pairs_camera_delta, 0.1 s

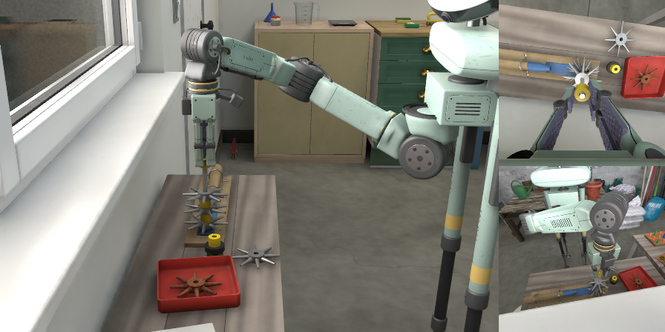R -99 -22 1349, 0 94 35, 9 35 -93, 23. Base. Camera 644, 0 -94 -35

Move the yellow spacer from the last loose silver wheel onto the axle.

position x=+0 y=+13 z=+5 grip=-6
